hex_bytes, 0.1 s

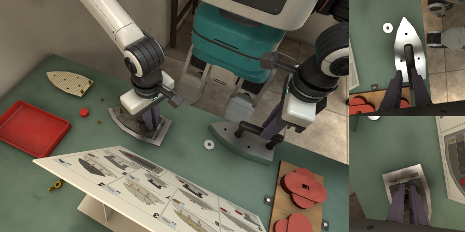R -46 542 302, 0 100 0, -74 0 -67, 11. L 255 459 241, 0 100 0, 40 0 92, 21. Base. Camera 580, 3 86 52, 100 -4 0

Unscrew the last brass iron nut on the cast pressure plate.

8007FF7F37FC803545FE9800800800800800800D6B800800800
